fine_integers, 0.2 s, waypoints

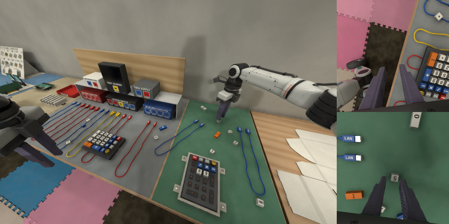R 592 -380 49, 0 1 -100, 44 -90 -1, 28. L 398 336 126, 0 0 -100, 100 -9 0, 29. Base. Head -8 39. Camera 155 -12 476, 77 -11 -63, -14 -99 0
59171,-37952,4912,-30551,-7051,35,2850,39792,33587,12630,23137,21230,-5,2905,0,0,0,-1447,6827

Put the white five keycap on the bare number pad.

59741,-38151,3822,-30644,-7039,-67,2850,39788,33593,12606,23115,21209,18,2905,-6,-1,3,-1447,6828
